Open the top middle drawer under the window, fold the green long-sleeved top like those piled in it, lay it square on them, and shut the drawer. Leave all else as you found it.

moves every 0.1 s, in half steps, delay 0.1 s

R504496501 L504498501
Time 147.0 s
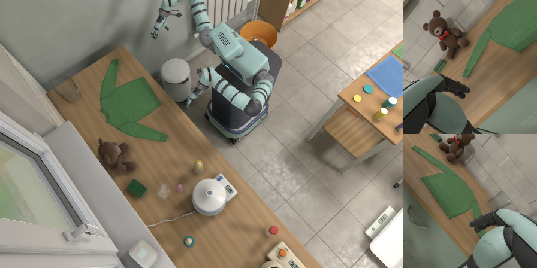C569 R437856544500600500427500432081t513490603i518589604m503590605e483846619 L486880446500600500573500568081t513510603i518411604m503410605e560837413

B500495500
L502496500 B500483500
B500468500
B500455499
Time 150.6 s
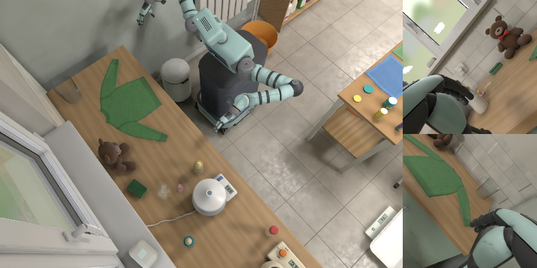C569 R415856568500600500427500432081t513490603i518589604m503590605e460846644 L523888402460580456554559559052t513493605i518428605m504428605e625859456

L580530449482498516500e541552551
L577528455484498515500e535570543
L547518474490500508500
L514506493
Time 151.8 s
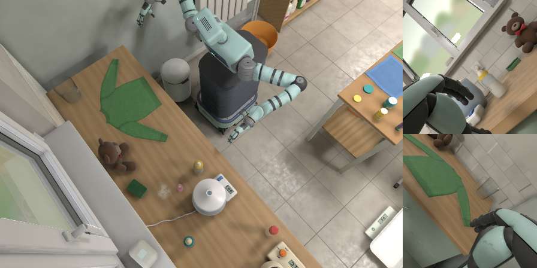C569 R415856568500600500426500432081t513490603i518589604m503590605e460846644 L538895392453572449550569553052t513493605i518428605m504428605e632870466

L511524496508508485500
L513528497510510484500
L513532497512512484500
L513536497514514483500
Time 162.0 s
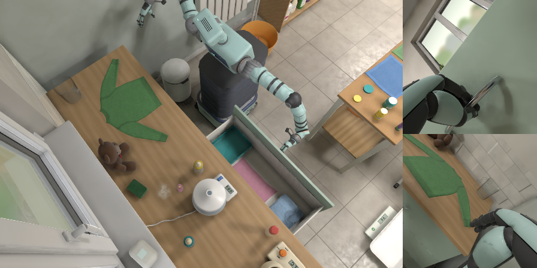C569 R416855568500600500426500432081t513490603i518589604m503590605e460846644 L615946389443557441540582541000t511457602i518454603m504452602e624877446

Lt508469478
L502488507t508469479
L506488510
L513486515e499500498
L518486521t509468478e499500498
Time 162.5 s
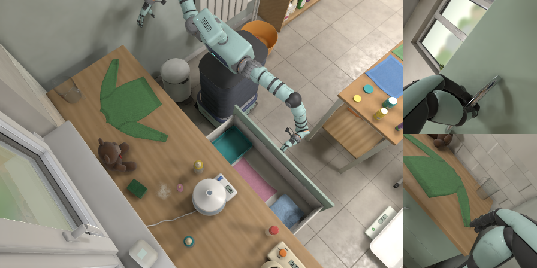C569 R416856568500600500426500432081t513490603i518589604m503590605e460846644 L615946390443557441539582541000t511457602i518454603m504452602e624878446

L518488521m500505498
L518488521
L519486523i498519490
L519486523
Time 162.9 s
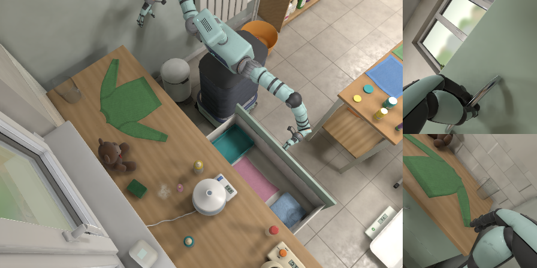C569 R416855568500600500426500432081t513490603i518589604m503590605e460846644 L619946393443557441540582541000t512457602i518454603m503452603e625878447

L518488521t507468478
L518488521
L520488521
L518488521t508469479
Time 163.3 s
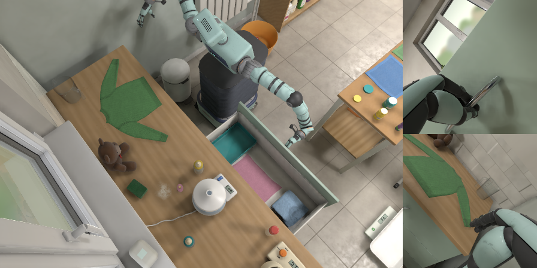C569 R416856568500600500426500432081t513490603i518589604m503590605e460846644 L623946396443557441540582541000t511457602i517454604m503452603e626879449

L516488518
L513488515
L509488513t508468479m501506497
L506488510
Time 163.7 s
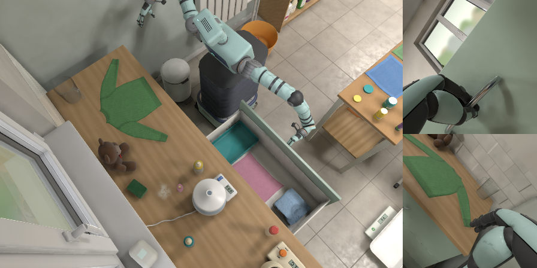C569 R416855568500600500426500432081t513490603i518589604m503590605e460846644 L626946399443557441539582541000t511457602i517454604m503452603e627880450

hold
Lt508467478
hold
Lt506474485i499515493m500504498
L501486506t502491496i500505498m500502499
L501484506t500501500i499500500m500499500
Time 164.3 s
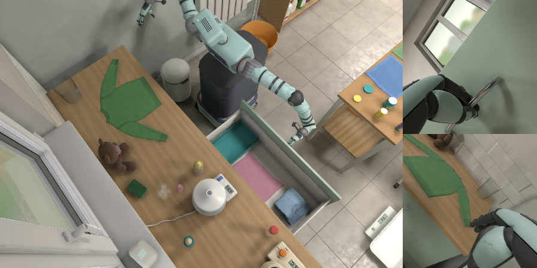C569 R416855568500600500426500432081t513490603i518589604m503590605e460846643 L626946399443557441539582541000t511458603i519454604m504452603e627880450

L501482506i499499500
L501486506t500499499i499498500m500498500
Lt501497498i500497500m500498500
Lt501501498i500494500m500494500
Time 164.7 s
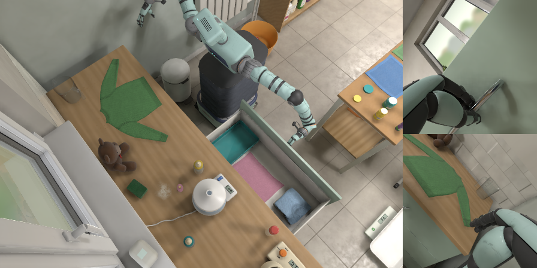C569 R415856568500600500426500432081t513490603i518589604m503590605e460846643 L626944399443557441540582541003t510466605i517452604m504450603e627879450

Lt502514498i500487501m500487501
Lt503522498i500483501m500483501
Lt502519499i500488501m500489501
L500496502t501509501i500495501m500496501
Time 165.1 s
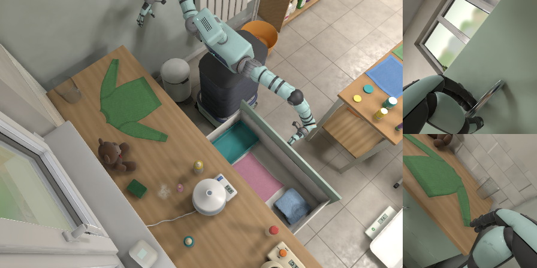C569 R415856568500600500426500432081t513490603i518589604m503590605e460846643 L626944400443557441540582541032t513481603i517437605m504435604e627878450

Li500501500m500501500
L503496503t500499501m500503500
L511490513i500501500
L521482525
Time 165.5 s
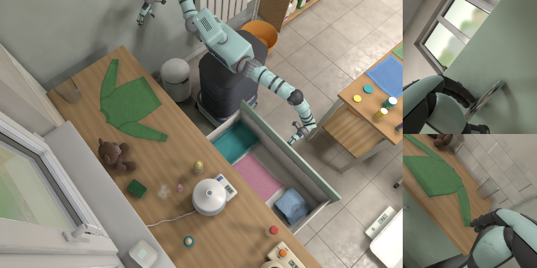C569 R415856568500600500427500432081t513490603i518589604m503590605e460846643 L627944400443557441540582541038t513486604i517436605m504435605e627878450

L524478528
L523476526
L520472521
L517464514500496498500
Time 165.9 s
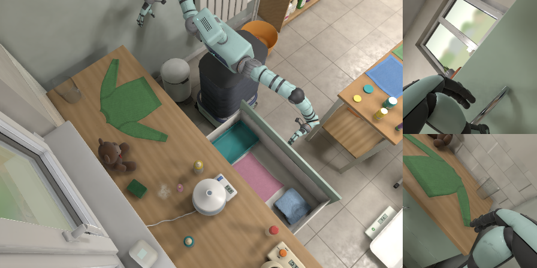C569 R416856568500600500426500432081t513490603i518589604m503590605e460846643 L632940405443557441540582541037t513485604i517436606m504436605e628875451

L511452505505486497500
L505442497510476494500
L507434489512470493500
L510430484512470495500
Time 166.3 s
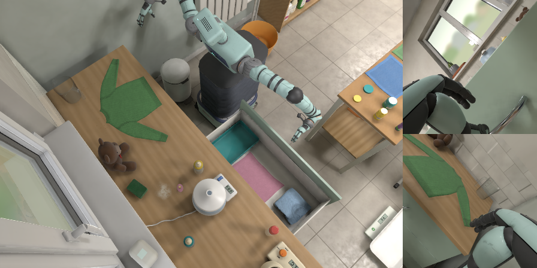C569 R416856568500600500426500432081t513490603i518589604m503590605e460846643 L635929406454563438537578551037t513485604i517436606m504436605e617865442

L513428479512470495500e423466461
L516428477512470493500e427466468
L518430478510470492500e432470475
L516438475510470492500e435476480
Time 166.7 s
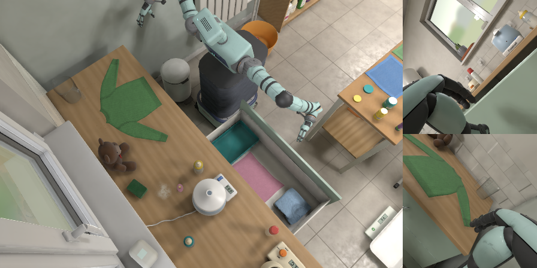C569 R415856568500600500426500432081t513490603i518589604m503590605e460846643 L638914401472572436528570566037t513485604i517436606m504436605e600858434

L509440463513474491500e434476484
L499442452515480487500e429472489
L484448439516486485500e427468495
L468454429514492485500e430464502
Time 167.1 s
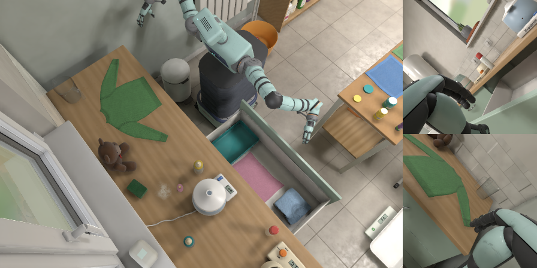C569 R415856568500600500426500432081t513490603i518589604m503590605e460846643 L640902392490580442521559578037t513485604i517436606m504436605e585852432

L458462426511494486500e431470504
L453470429511494488500e440468510
L460480443508494492500e474442531
L471486458506496493500e524410561
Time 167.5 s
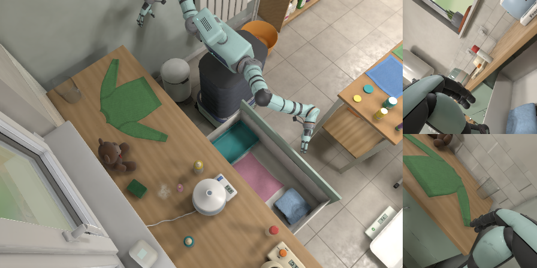C569 R415856568500600500426500432081t513490603i518589604m503590605e460846644 L631896375500586449522549584037t513485604i517436606m504436605e574842435

L477490468503498495500e563408581
L476490470503498495500e574432579
L466490455506498493500e550466551
L451490437508496492500e513492513
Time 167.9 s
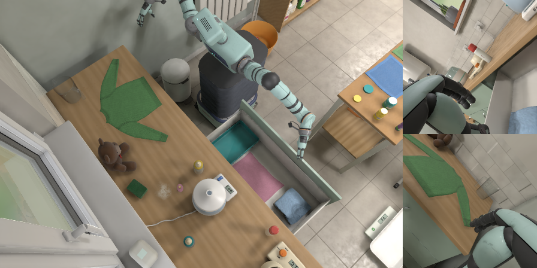C569 R416856568500600500426500432081t513490603i518589604m503590605e460846644 L625894367504588452522546586037t513485604i517436606m504436605e587828450

L460494451506496491500e499502498
L484496480503498497500
hold
L503494505
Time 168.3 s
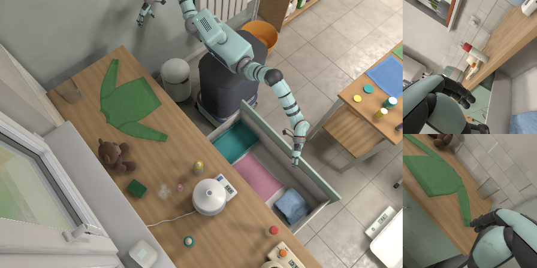C569 R415856568500600500427500432081t513490603i518589604m503590605e460846643 L619894358509589456522541588037t513485604i517436606m504436605e587828450

hold
hold
L498498500
L497500497498498500500e513498507
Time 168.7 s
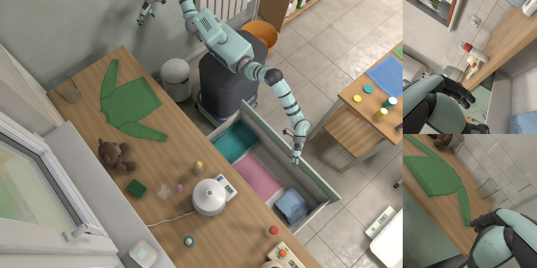C569 R415856568500600500426500432081t513490603i518589604m503590605e460846643 L619894359509589456522541588037t513485604i517436606m504436605e587828450

L493500494496496501500e525496514
L487500495496494501500e531498516
L481502495498494501500e535500519
L470506495501494504500e540504520
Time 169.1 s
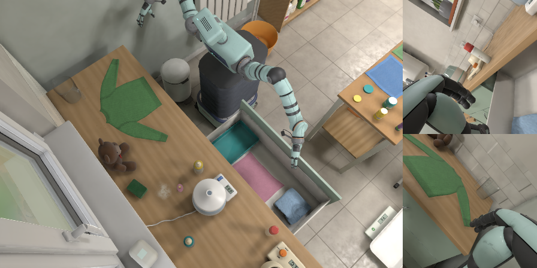C569 R416856568500600500426500432081t513490603i518589604m503590605e460846644 L616894357510588454519544588037t513485604i517436606m504436605e594827454

L460506497505496505500e546508521
L446506502509500506500e553514521
L431504506513506507500e555520519
L414500514517514508500e555528517
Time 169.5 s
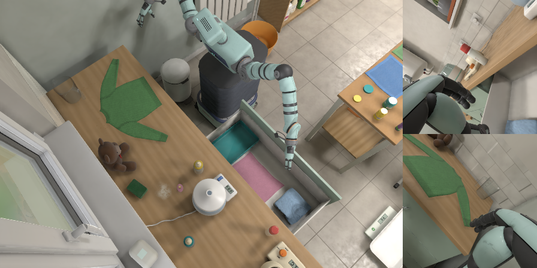C569 R415856568500600500426500432081t513490603i518589604m503590605e460846644 L606897356507591459516540590037t513485604i517436606m504436605e605830459

L400492523519522509500e554534515
L387482535520530509500e553542511
L380468547519540507500
L379454559515550506500
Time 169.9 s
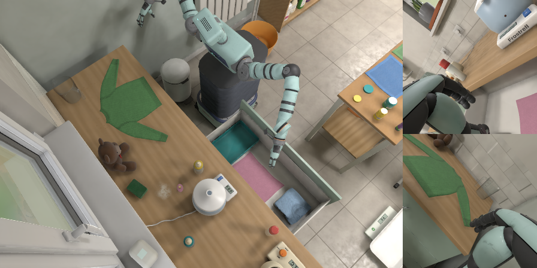C569 R415856568500600500427500432081t513490603i518589604m503590605e460846643 L582895362495596472531528591037t513485604i517436606m504436605e615838462

L384440571512558503500e538552495
L397432580506562501500e533554489
L412426584498564500500e524548487
L430426586492562498500e516544485
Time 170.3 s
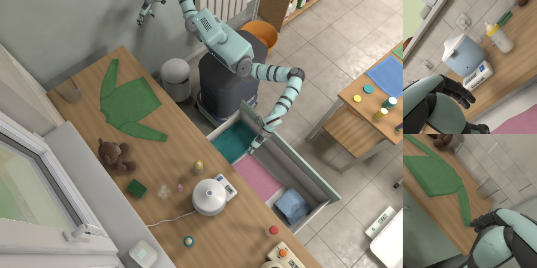C569 R415856568500600500426500432081t513490603i518589604m503590605e460846644 L557882378484597482567524570037t513485604i517436606m504436605e623848461

L447430584488560497500e510540484
L461436575484554496500e506532483
L474446566484546496500e502526484
L485456556486538497500e499520485
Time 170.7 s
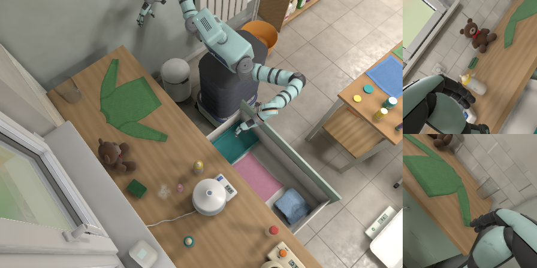C569 R415856568500600500426500432081t513490603i518589604m503590605e460846644 L546867395479596479591527533037t513485604i517436606m504436605e625855459

L492468541488528497500e499516487
L498478526492518498500e498508491
L501488513496510499500
L501494504
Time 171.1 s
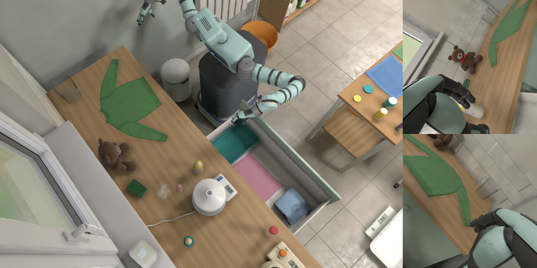C569 R415856568500600500426500432081t513490603i518589604m503590605e460846644 L544861403477594476596526512037t513485604i517436606m504436605e625858458

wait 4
L502498500
hold
hold
hold
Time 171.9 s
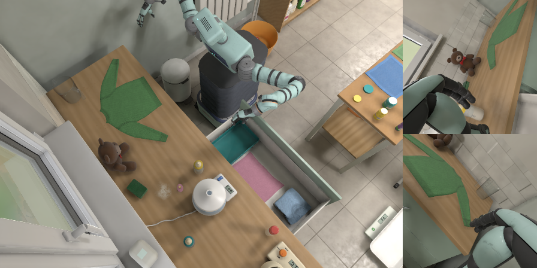C569 R415856568500600500426500432081t513490603i518589604m503590605e460846644 L544861403477594476596526512037t513485604i517436606m504436605e625858458

B508501496
B521502489
B536502481
B547503475
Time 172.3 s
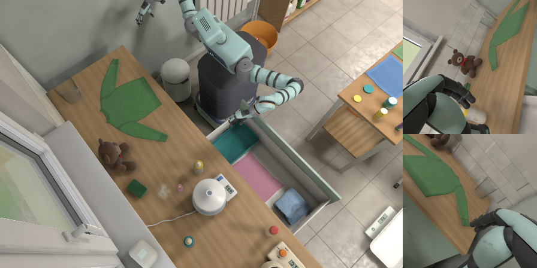C569 R411855567500600500424499435081t513490603i518589604m503590605e457846640 L534860398476594476596527509037t513485604i517436606m504436605e615858449

B554503472
B554503472
B549503475
B538503480
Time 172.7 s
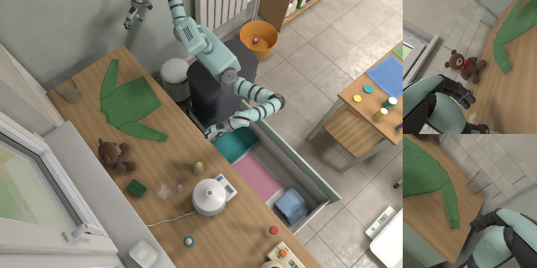C569 R393856560501600500419501441081t513490603i518589604m503590605e448846631 L502862382475595479597526501037t513485604i517436606m504436605e590858427

B525502487
hold
hold
hold
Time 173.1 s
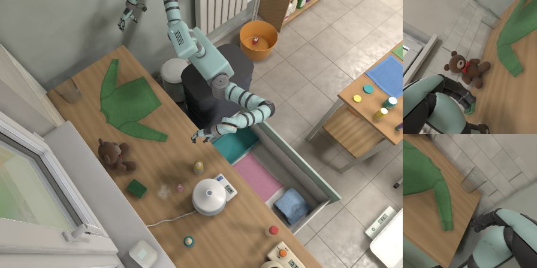C569 R390856560500600500418500443081t513490603i518589604m503590605e446846629 L495861379474594479596526498037t513485604i517436606m504436605e583858422

hold
hold
hold
hold
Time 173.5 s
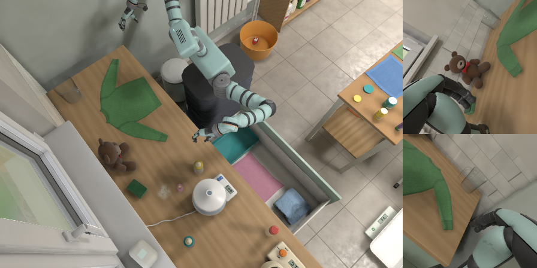C569 R390856560500600500418500443081t513490603i518589604m503590605e445846628 L494861379474594479597526498037t513485604i517436606m504436605e582858422

hold
hold
hold
L459500515503504497500t500498501i500502500m500502501
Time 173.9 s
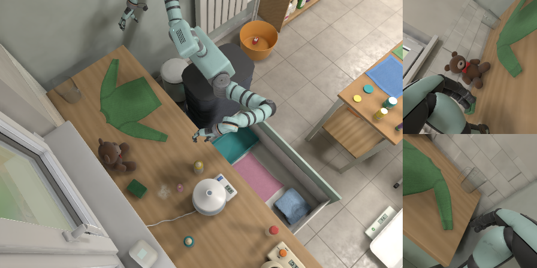C569 R390856560500600500418500443081t513490603i518589604m503590605e445846629 L495861379474594479596526498037t513485604i517436606m504436605e582858422

L421502530504508491500t500493499i500505499m500502500
L407506535505510489500t500498500i500502500
L409510538507512489500
L411516536507512489500
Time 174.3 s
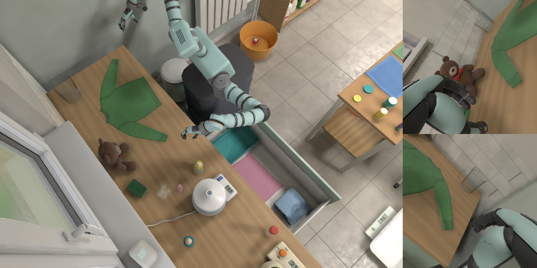C569 R390856560500600500418500443081t513490603i518589604m503590605e445846628 L476863386481597485598518492031t513482604i517439605m504438605e569855410

L414522535507512489500
L415528535507514489500
L418538534509514488500
L422546533510514486500
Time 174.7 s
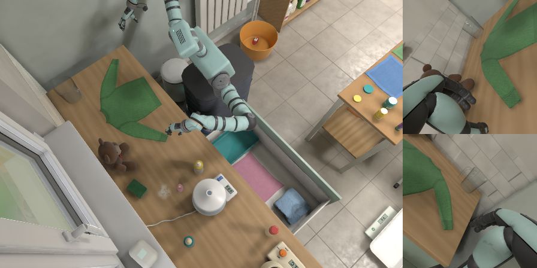C569 R390856560500600500418500443081t513490603i518589604m503590605e445846629 L457870393489599493598510483032t513483604i517438605m504438605e551856400

L429554530508516483500
L444560528507516487500e432512482
L460564521506514491500
L476562515503512497500
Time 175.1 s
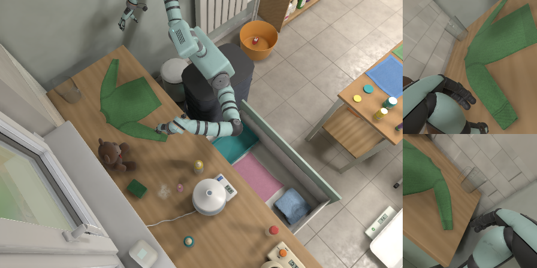C569 R390856560500600500418500443081t513490603i518589604m503590605e445846629 L443884399500600500596500472032t513483604i517438605m504438605e536859395

L485562511500510500500
L490560508500508500500
L495556505500506500500
L499534504
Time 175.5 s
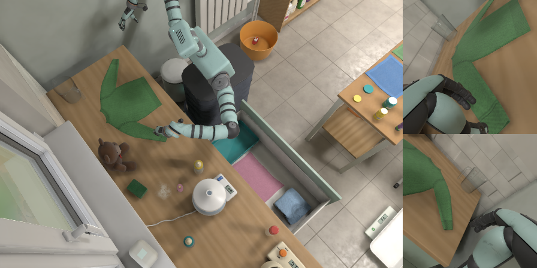C569 R390856560500600500418500443081t513490603i518589604m503590605e445846629 L440898401500600500594500466032t513483604i517438605m504438605e534864393

L501508502
hold
hold
L500510500
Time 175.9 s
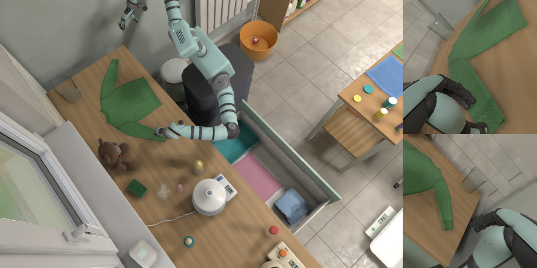C569 R390856560500600500418500443081t513490603i518589604m503590605e445846629 L440900401500600500594500466032t513483604i517438605m504438605e534864393

L500524500
L500528502
L500524502
L500516502
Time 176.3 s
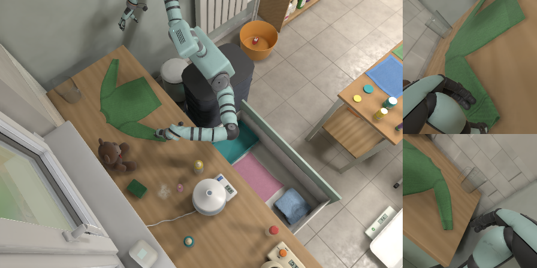C569 R390856560500600500418500443081t513490603i518589604m503590605e445846629 L440906401500600500594500466032t513483604i517438605m504438605e534866393

L502510500
L502506500
L502506500m500500501
hold
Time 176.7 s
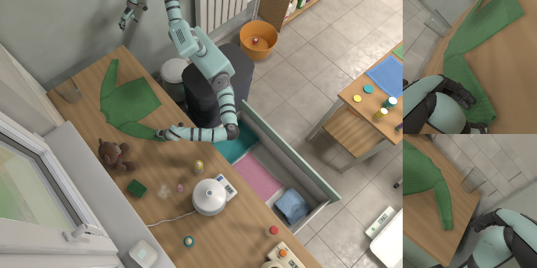C569 R390856560500600500418500443081t513490603i518589604m503590605e445846629 L440907401499600500594501466032t513483604i517439605m504438605e534867393

Lt500501500
Li501499500
hold
Lt500498500i501502500m500502500
L502504500t500495500i500504500m500505500
Li500504500
L500502500t500496500i500504500m500504500
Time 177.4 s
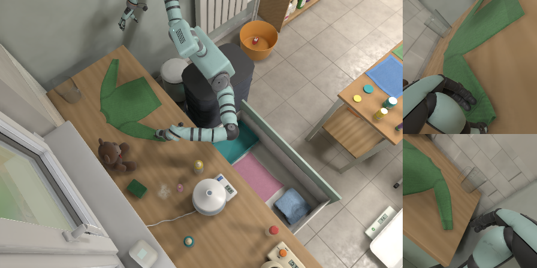C569 R390856560500600500418500443081t513490603i518589604m503590605e445846629 L439907401499600500594501466026t513480604i518441605m504442605e534867393

L498502501t500496500i500504500m500504500
L498502501t500496500i500504500m500504500
L498502501t500496500i500504500m500504500
L498502501t500496500i500504500m500504500
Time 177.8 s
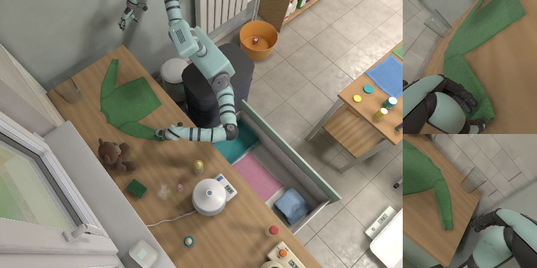C569 R390856560500600500418500443081t513490603i518589604m503590605e445846629 L438907402500600500594500466017t513476604i518446605m504447605e533867393

L498502501t500496500i500504500m500504500
L498502501t500496500i500504500m500504500
L498502501t500496500i500504500m500504500
L498502501t500496500i500504500m500504500
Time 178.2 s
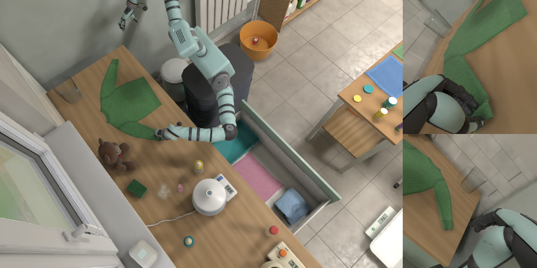C569 R390856560500600500418500443081t513490603i518589604m503590605e445846629 L437907402500600500594500466008t513472604i518450605m504451605e531867392

L498502501t500495500i500504500m500504500
Lt500495500i500504500m500504500
Lt500495500i500505500m500504500
Lt500494500i500505500m500505500
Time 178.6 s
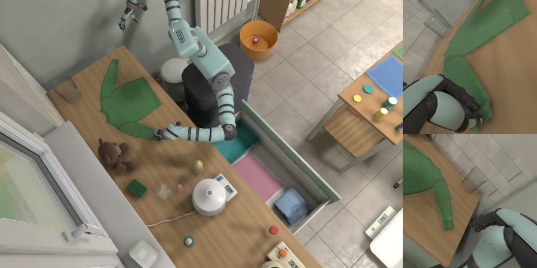C569 R390856560500600500418500443081t513490603i518589604m503590605e445846629 L437907402500600500594500466002t513469605i518454606m504455605e531867392

Lt500493499i500506499m500505500
Lt500497499i500507498m500506499
Lt501487496i499508497m500504498
Lt503472488i498517493m501508495
Lt505460477i497524486m501512492
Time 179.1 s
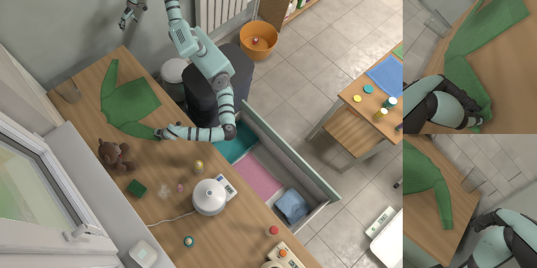C569 R390856560500600500418500443081t513490603i518589604m503590605e445846629 L437907402500600500594500466000t512469606i518457606m503457606e531867392

Lt506458474i497527484m501514492
hold
hold
Lm502513492
